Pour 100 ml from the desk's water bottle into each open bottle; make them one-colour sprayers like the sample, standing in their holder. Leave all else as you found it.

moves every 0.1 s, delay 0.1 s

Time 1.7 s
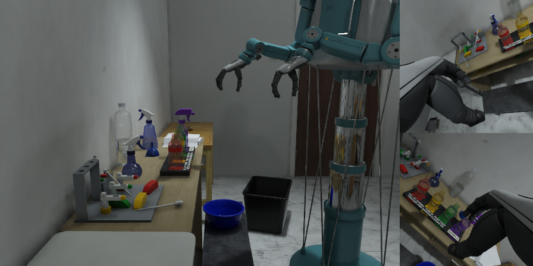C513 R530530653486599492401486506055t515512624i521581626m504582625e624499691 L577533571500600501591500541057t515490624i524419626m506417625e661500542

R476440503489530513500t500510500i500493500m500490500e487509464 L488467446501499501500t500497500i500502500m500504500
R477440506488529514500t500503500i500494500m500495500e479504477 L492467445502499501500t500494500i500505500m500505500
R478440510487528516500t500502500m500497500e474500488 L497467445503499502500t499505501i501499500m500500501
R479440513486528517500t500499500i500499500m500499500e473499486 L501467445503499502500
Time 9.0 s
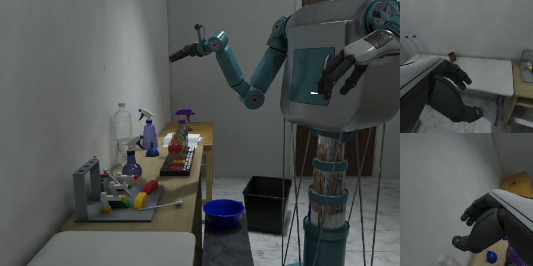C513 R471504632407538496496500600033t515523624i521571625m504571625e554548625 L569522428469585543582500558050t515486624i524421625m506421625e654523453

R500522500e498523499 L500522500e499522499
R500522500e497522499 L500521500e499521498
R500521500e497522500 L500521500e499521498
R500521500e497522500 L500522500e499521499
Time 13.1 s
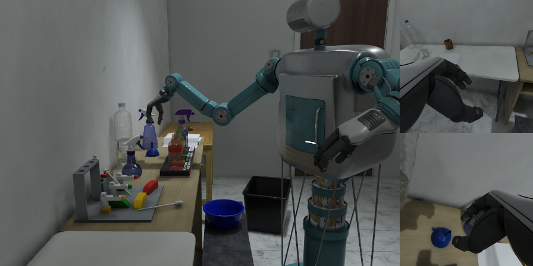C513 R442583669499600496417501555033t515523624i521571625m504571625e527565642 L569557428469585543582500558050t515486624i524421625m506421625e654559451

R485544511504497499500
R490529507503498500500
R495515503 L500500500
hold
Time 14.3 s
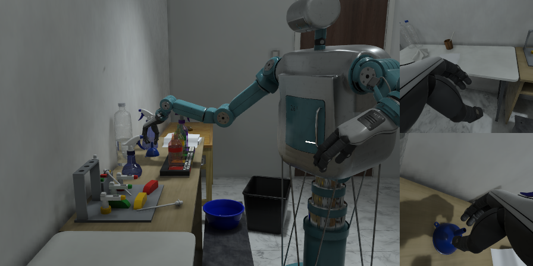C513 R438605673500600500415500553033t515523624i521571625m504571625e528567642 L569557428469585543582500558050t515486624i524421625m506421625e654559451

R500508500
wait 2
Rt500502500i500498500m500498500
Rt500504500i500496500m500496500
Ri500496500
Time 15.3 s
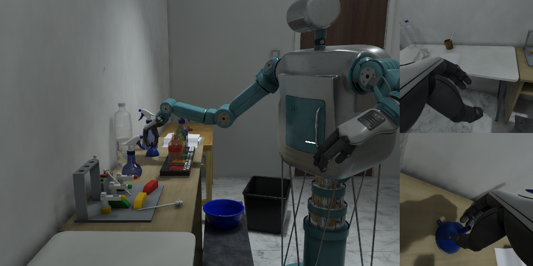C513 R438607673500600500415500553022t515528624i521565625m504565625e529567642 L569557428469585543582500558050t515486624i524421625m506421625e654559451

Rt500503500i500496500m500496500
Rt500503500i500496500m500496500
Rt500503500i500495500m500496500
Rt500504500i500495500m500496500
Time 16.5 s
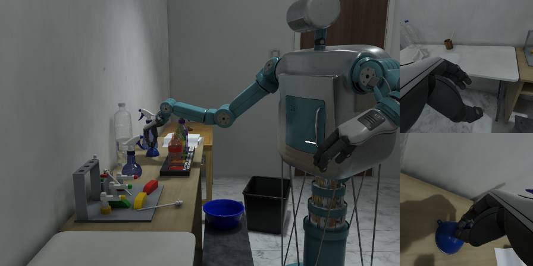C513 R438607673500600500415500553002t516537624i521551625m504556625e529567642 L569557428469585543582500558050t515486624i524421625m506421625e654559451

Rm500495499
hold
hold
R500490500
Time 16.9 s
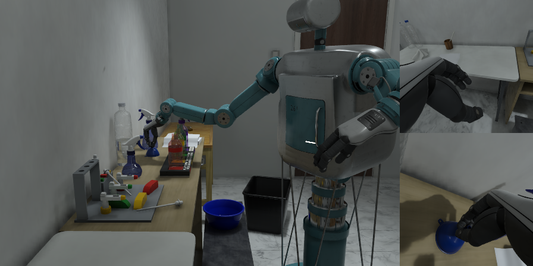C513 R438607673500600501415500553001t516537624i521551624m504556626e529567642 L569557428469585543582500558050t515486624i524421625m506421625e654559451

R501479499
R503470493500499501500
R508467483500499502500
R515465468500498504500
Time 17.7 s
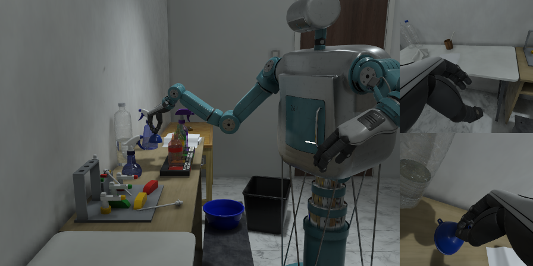C513 R446582653489599500414491550001t516537624i521550624m504555625e534575634 L569557428469585543582500558050t515486624i524421625m506421625e654559451

R499463443498495508500t499509497
R495464442498495508500i500497499m501493497
R495465441498494507500t499507497i500498499m500494497
R496467440497493507500t498505498i500499499
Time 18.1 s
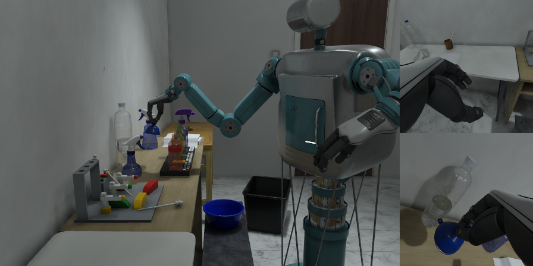C513 R447567629478597496412482544000t516538624i521550624m504556626e531574623 L569557428469585543582500558050t515486624i524421625m506421625e654559451

R496470439497493507500m500494497
R498474438497493506500
R500477437497492506500i500499500e492492483
R504481436497491505500e493492491
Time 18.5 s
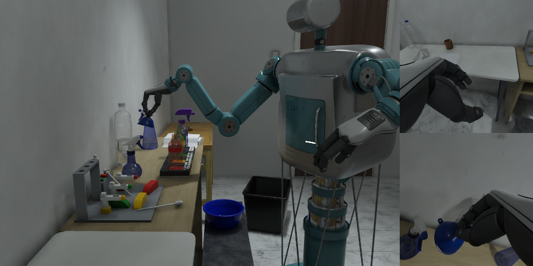C513 R446555603470595489410475535001t516537624i521550624m504555625e527571612 L569557428469585543581500558050t515486624i524421625m506421625e654559451

R507486436497491504500t498507498m501494497e493492494
R511493435497491502500e494493493
R515501435498490501500t499509497i500497499m501493496e496495493
R520510438498490499500e499498494
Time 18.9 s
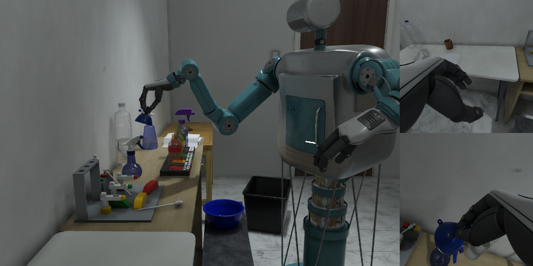C513 R450550576467593482407472525001t516537624i521550624m504555625e525568609 L569557428469585543582500558050t515486624i524421625m506421625e654559451

R525521444499491497500i500498499m500493497e502502496
R530534455501492494500e508508499
R533545468502493491500e512513504
R533552485504496490500e517518508
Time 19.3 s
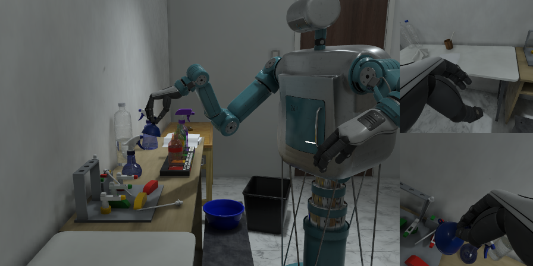C513 R462560554475594479404477513000t516538624i521549624m503556625e527570608 L569557428469585543582500558050t515486624i524421625m506421625e654559451

R532556501506500489500e522521511
R530555516507503489500t498508498i499500500m501492496e527523512
R528552527508504489500e528522517
R524548535508506490500
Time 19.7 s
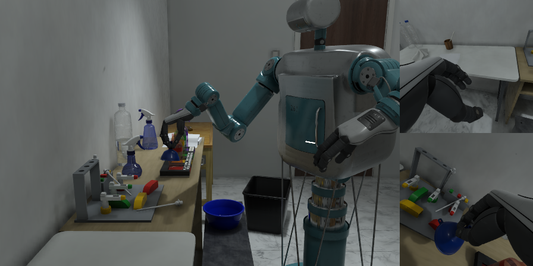C513 R476583557489599488401491512000t516538624i521549624m503556626e538579614 L569557428469585543582500558050t515486624i524421625m506421625e654559451

R520541538508507492500
R515530531507506494500
R510518522505504496500
R505509511
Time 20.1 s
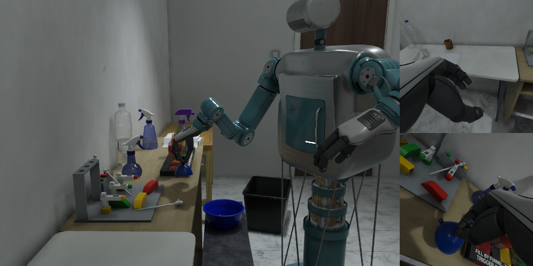C513 R484599571498600499402499520000t516538624i520550624m503556625e545584622 L569557428469585543582500558050t515486624i524421625m506421625e654559451

hold
hold
hold
R500505500501500499500
R500511500
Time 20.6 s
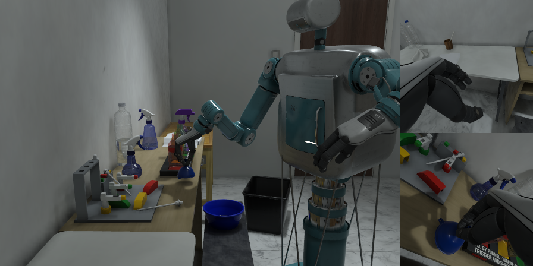C513 R485600573500600500402500521000t516538624i520550624m503556625e545584623 L569557428469585543582500558050t515486624i524421625m506421625e654559451

R500514500501500499500
R500512500t497508497
R500510500501500500500
R500507500t498506498m501494497
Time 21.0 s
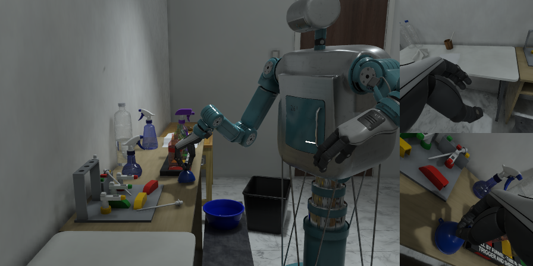C513 R485605573501600502402500521000t516538624i520550624m503556626e547585624 L569557428469585543582500558050t515486624i524421625m506421625e654559451

Rt500502499m500498499
R500501500t501500500i500501500m500501500
Rt500499500i500502500m500501500
Rt500498500i500503500m500502500
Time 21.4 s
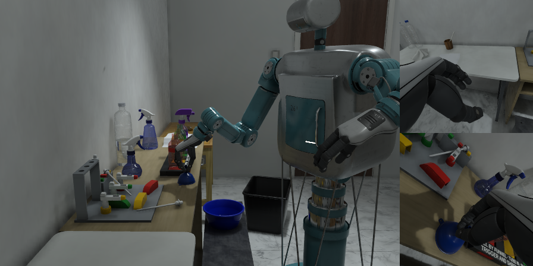C513 R485607573501600502402500521002t516537624i520550624m503557626e547585624 L569557428469585543582500558050t515486624i524421625m506421625e654559451

Rt500497500i500503500m500502500
Rt500494500i500509501m500506500
Rt500489500i500515501m500511499
Rt499490500i500515501m501511499
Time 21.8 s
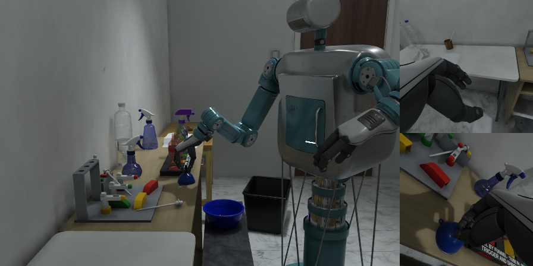C513 R485607573501600502402500521011t516532624i520556624m503561626e547585624 L569557428469585543582500558050t515486624i524421625m506421625e654559451

Ri501511501m501507500
hold
hold
Rt500499500i500501500
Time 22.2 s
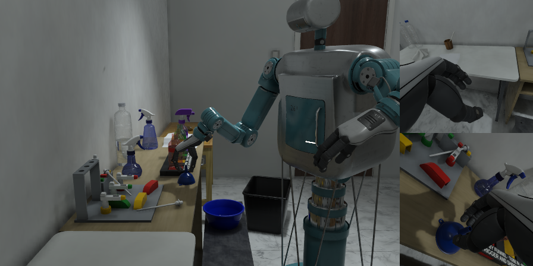C513 R485607573501600502402500521031t515524624i521570625m504570626e547585624 L569557428469585543582500558050t515486624i524421625m506421625e654559451

hold
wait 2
R500491500
R499481500t500497500i500503500m500503500
R494473504497503503500t500491500i500508500m500508500
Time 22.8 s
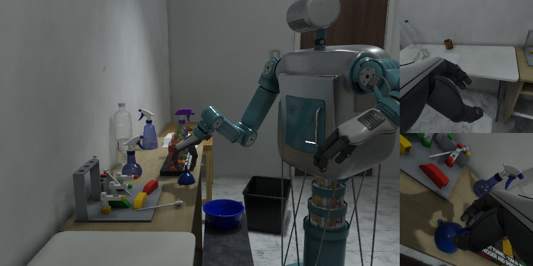C513 R485603573500600502402500521033t515523624i521571625m504571626e546584623 L569557428469585543582500558050t515486624i524421625m506421625e654559451

R488470511495508506500t500486500i500513500m500513500
R480469520492514510500t500483500i500516500m500516500e492495506
R473468526490518514500t500482500i500518500m500518500
R468467531488521516500t500482500i500518500m500518500
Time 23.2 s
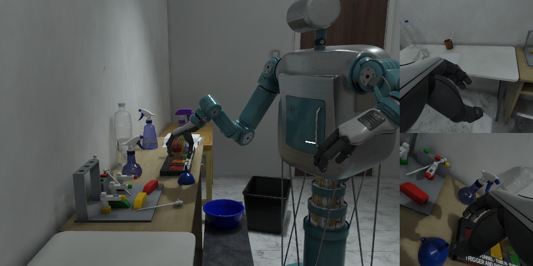C513 R476590580487599492408491539068t515505624i521589626m504589626e543583625 L569557428469585543582500558050t515486624i524421625m506421625e654559451

R466466533486523517500t500484499m500516499
R464466535486524518500i500509499
R464468536486524518500
R465470537486524519500m500501500e492495500
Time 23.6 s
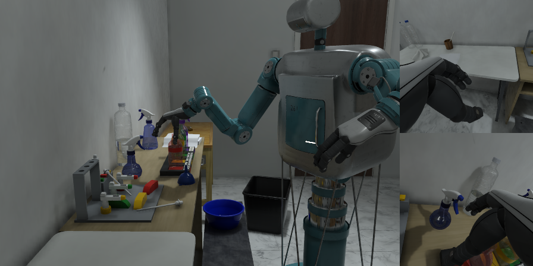C513 R460576593459589481430483569096t515490623i521604625m504604625e541581625 L569557428469585543582500558050t515486624i524421625m506421625e654559451

R466473538486524519500e492495500
R467479540486524519500e493496498
R468486541486524519500e495497496
R471496544487523518500
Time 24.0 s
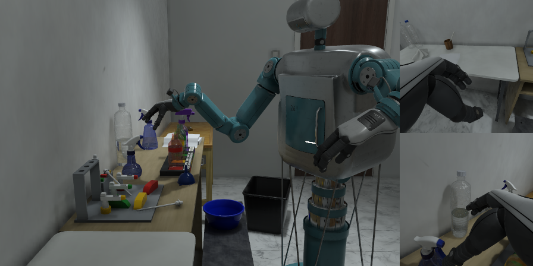C513 R444566610431570483463486592096t515489623i521604625m504604625e538580624 L569557428469585543581500558050t515486624i524421625m506421625e654559451

R474505546488522517500
R480515545489519514500
R485522541492514511500e505502506
R490521532495509507500e505502510
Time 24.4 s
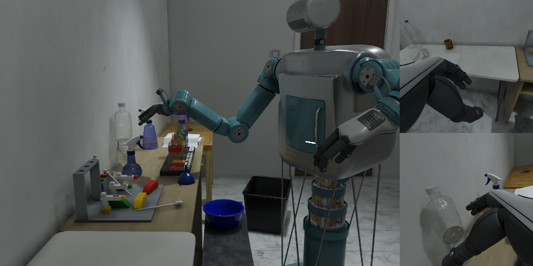C513 R434570628415553493490498600096t515489623i521604625m504604625e539580624 L569557428469585543582500558050t515486624i524421625m506421625e654559451

R495515522
R498508510499502501500
hold
R500500500500500500500
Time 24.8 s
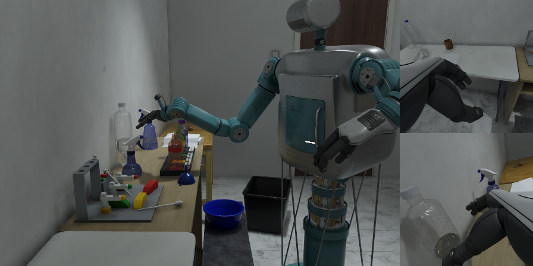C513 R432574634414550496495500600096t515489623i521604625m504604625e539580627 L569557428469585543582500558050t515486624i524421625m506421625e654559451

hold
R500500500
R496503500
R489506500
R482510501
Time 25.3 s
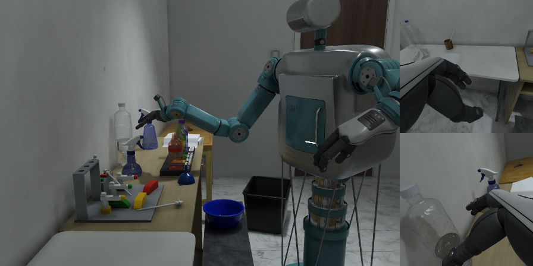C513 R430575634414550495495500600096t515489623i521604625m504604625e538580626 L569557428469585543582500558050t515486624i524421625m506421625e654559451

R477513501
R473515501t500504501i500497501m500499500
R471516500t500510503i500495502m500497501
R472516499t500503501i500498501m500497500
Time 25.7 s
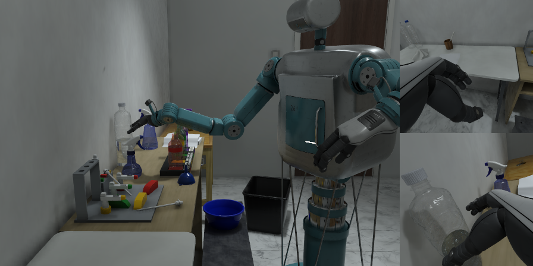C513 R419581634414550496495500600095t515493624i521602626m504603625e531575623 L569557428469585543581500558050t515486624i524421625m506421625e654559451

R475515499t500505501i500499500m500498500
R479512500t500512501i500495501m500496500
R484509500t501522502i499488503m500493501
R490506500t500495499i500501499m500499500
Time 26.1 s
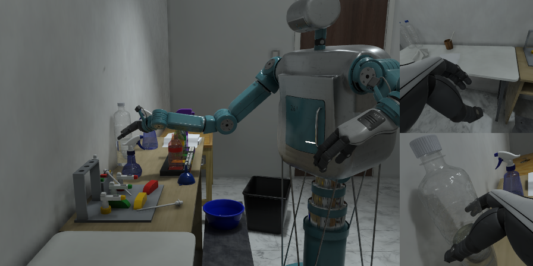C513 R410586633414550495495500600079t516503626i521597627m504598626e524568620 L569557428469585543581500558050t515486624i524421625m506421625e654559451

R496505500t500488498m500502500
Rt500492498i500505498m500497499
Rt500497499
R500499500i500502500
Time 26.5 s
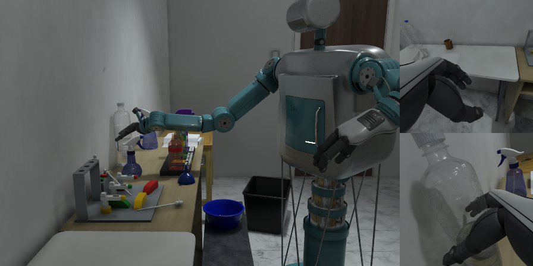C513 R409587633414550495495500600089t515494624i521601625m504595625e523567620 L569557428469585543582500558050t515486624i524421625m506421625e654559451

Rt500499500m500495500
Rm500495500
Rm500495500
Rm500495500
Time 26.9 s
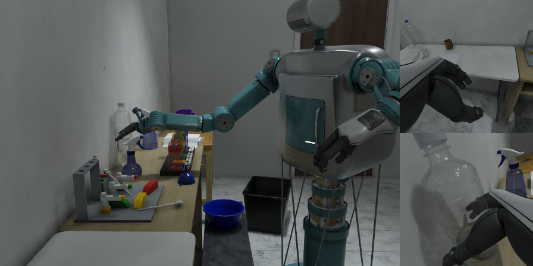C513 R409587633414550496495500600089t515492624i521603625m504590625e523567620 L569557428469585543582500558050t515486624i524421625m506421625e654559451

Rm500495500
Rm500495500
Rm500495500
Rt500502500i500498500m500500501
